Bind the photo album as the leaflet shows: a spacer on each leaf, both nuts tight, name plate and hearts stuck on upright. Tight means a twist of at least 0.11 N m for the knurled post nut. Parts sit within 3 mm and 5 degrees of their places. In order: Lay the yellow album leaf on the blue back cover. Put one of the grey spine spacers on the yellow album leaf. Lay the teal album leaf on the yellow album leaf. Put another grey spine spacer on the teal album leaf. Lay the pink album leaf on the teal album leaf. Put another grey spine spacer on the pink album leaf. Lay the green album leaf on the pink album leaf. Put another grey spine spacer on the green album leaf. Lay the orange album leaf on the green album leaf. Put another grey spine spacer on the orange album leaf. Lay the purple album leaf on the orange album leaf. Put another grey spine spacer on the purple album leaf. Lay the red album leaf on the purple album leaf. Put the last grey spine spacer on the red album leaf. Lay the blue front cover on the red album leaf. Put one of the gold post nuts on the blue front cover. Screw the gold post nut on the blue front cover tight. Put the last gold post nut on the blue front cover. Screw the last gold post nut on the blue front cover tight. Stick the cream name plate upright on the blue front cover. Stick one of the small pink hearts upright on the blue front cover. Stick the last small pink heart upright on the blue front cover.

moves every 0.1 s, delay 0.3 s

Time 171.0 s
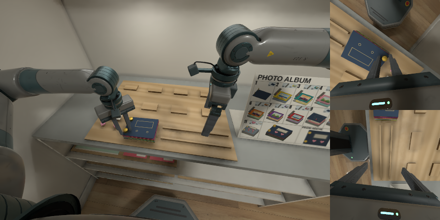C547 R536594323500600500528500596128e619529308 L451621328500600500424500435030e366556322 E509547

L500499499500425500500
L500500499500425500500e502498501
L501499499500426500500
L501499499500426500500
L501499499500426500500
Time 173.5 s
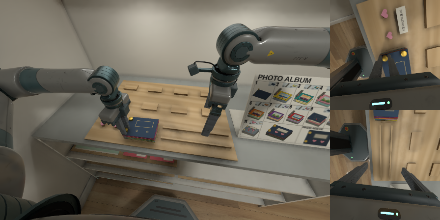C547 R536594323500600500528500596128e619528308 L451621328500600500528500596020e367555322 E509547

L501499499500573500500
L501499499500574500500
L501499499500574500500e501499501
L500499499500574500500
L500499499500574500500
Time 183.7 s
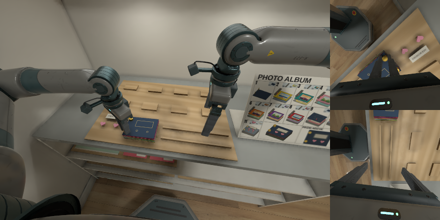C547 R536594323500600500528500596128e619528308 L451621328500600500434500575020e367556323 E509547

hold
hold
hold
L500499499500500500515
L500499499500500500510
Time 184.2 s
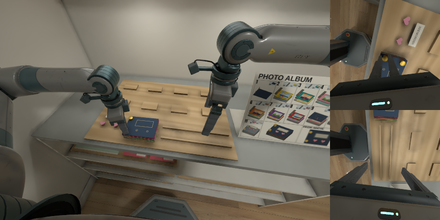C547 R536593323500600500528500596128e619528308 L451620328500600500473500596020e367554323 E509547

hold
hold
L500499499500497500500
L501499499500478500500
L501499499500455500500
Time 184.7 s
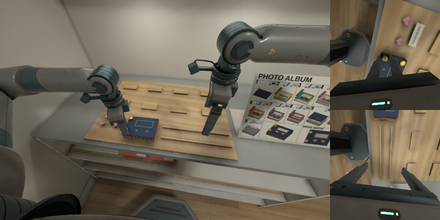C547 R536593323500600500528500596128e619528308 L451620328500600500473500596030e367554323 E509547

L501499499500438500500
L500499499500430500500e501500500
L500499499500427500500
L500499499501426500500
L500500498501426500500
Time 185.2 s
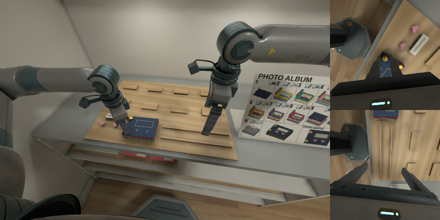C547 R536593323500600500528500596128e619528308 L451620328500600500440500580030e367555323 E509547

Re500501500 L501499499500426500500e500499500
L501499499500426500500
L501499499500426500500
L500499499500426500500
L500499499500426500500e500499500
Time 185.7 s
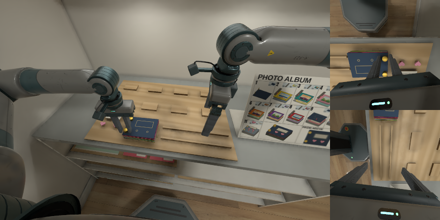C547 R536594323500600500528500596128e619528308 L451621328500600500400500491030e366556322 E509547

L500499499500426500500
L500499499500426500500
L500499499500426500500
L500499499500426500500e502499501
L501499499500426500500
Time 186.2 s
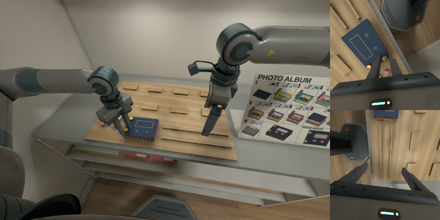C547 R536594323500600500528500596128e619528308 L451621328500600500457500410030e366555322 E509547

L501499499500426500500
L501499499499426500500
L500499499499426500500
L500499499500426500500e501498501
L500499499500426500500
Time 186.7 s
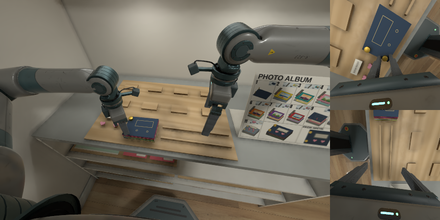C547 R536593323500600500528500596128e619528308 L451621328500600500555500416030e366555322 E509547

L501499499500426500500
L501499499500425500500
L500499499500425500500
L500499499500426500500
L500499499500426500500e499498500
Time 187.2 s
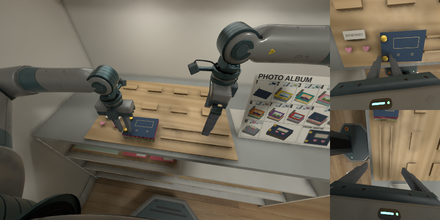C547 R536593323500600500528500596128e619527308 L451620328500600500600500503030e366554322 E509547

L501499499500430500500
L501499499500449500500
L501499499500471500500
hold
L500499499500496500483
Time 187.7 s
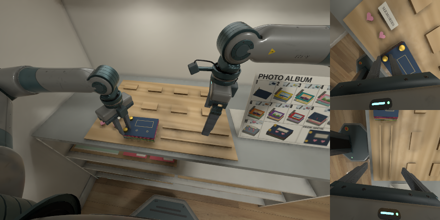C547 R536593323500600500528500596128e619527308 L451620328500600500549500587030e367554323 E509547

hold
hold
hold
L500499499501504500492
L500500499501523500500
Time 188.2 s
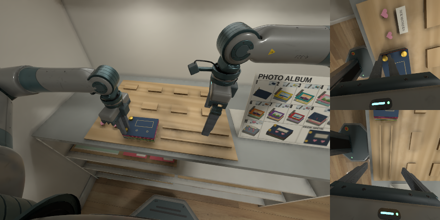C547 R536593323500600500528500596128e619528308 L451620328500600500525500597020e367554323 E509547

L500500499501545500500
L500500499500561500500
L500499499500569500500
L500500499500572500500e500499500
L500500499500574500500
L500500499500574500500
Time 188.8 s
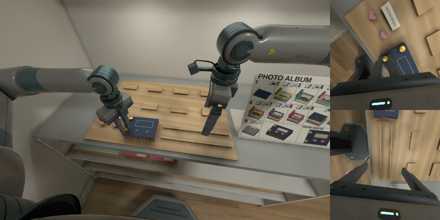C547 R536593323500600500528500596128e619528308 L451621328500600500560500580020e367555323 E509547

L500499499500574500500
L500500499500574500500
L500500499500574500500
L500500499500574500500e499498500
L500499498500574500500
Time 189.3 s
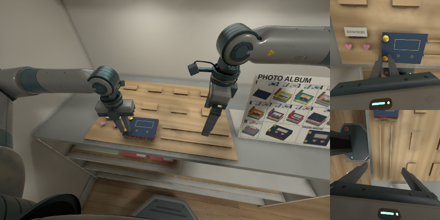C547 R536594323500600500528500596128e619528308 L451621328500600500600500492020e366555322 E509547

L500499498500575500500
L500500498500575500500
L500500499500574500500
L500499499500574500500
L500499499500574500500e502498501
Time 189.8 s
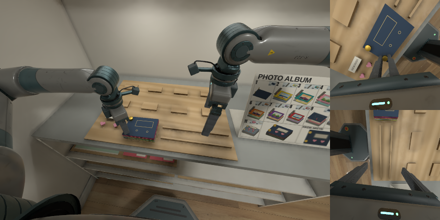C547 R536593323500600500528500596128e619528308 L451621328500600500545500411020e366555322 E509547

L500500499500574500500
L500500499500574500500
L500500499500574500500
L500500499500574500500
L500500499500574500500
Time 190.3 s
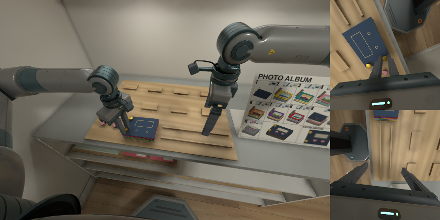C547 R536593323500600500528500596128e619528308 L451621328500600500455500411020e366555322 E509547

L500500499500575500500e502498501
L500499499500575500500
L500499499500574500500
L500500499500574500500
L500500499500574500500
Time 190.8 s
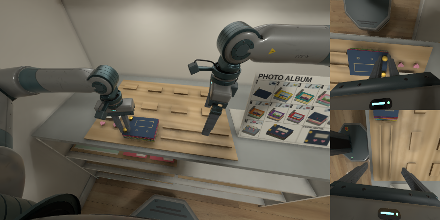C547 R536593323500600500528500596128e619527308 L451620328500600500400500502020e366555322 E509547

L500499499500571500500
L500499499500552500500
hold
hold
hold
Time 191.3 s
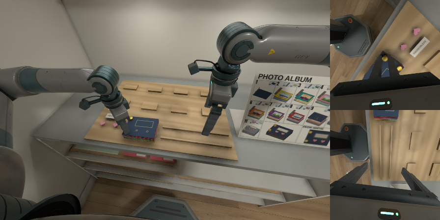C547 R536593323500600500528500596128e619527308 L451621328500600500442500581020e367555323 E509547

hold
hold
L500499499500500500514
L500499499500500500510
hold
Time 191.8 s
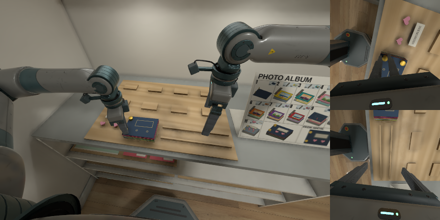C547 R536593323500600500528500596128e619527308 L451621328500600500473500596020e367555323 E509547

hold
L501499499500496500500e501496501
L501499499500477500500
L501499499500455500500
L500500499500439500500
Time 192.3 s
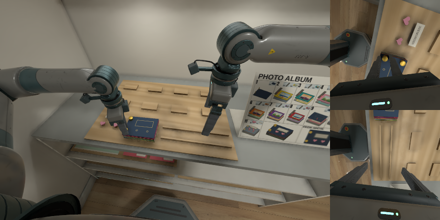C547 R536593323500600500528500596128e619527308 L451621328500600500473500596030e367555322 E509547

L500500499500431500500
L500499499500428500500
L501499499500426500500e502498501
L501499499500426500500
L501499499500426501500
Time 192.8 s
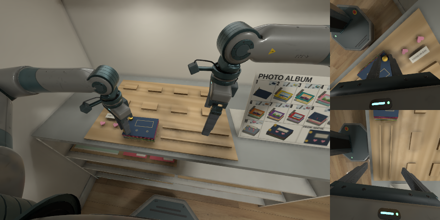C547 R536593323500600500528500596128e619527308 L451621328500600500425500567030e366555322 E509547

L500499498500426501500
L500499498500426501500
L500499499500426500500
L501499499500426500500e499498500
L501499499500425500500
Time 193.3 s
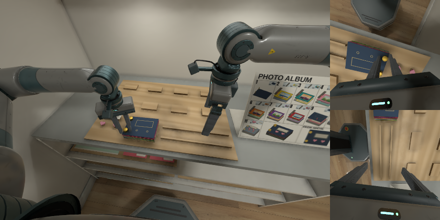C547 R536593323500600500528500596128e619527308 L451621328500600499408500461030e367555323 E509547

L500499499500425500500
L500499499500426500500
L500499499500426500500
L500499499500426500500
L501499499500426500500e501500501
